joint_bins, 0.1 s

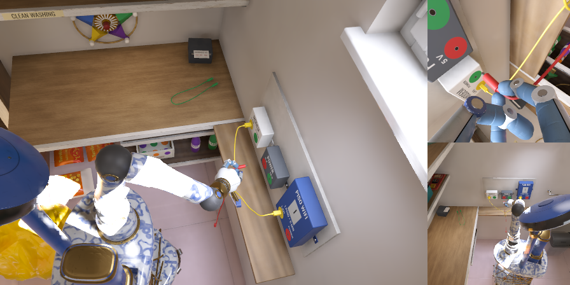R joints 60 2 -32 128 -101 -49 -52, 230 -428 1077, 72 -44 -54, 27 89 -37, 16, tips 0 29 102, 8 4 143, -9 5 143. Torso joints 496. Base. Camera -361 -219 2236, 51 -9 -85, 2 -99 11

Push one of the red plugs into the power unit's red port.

128 135 128 121 131 126 128 0 128 128 128 128 128 128 128 128 128 128 128 128 128
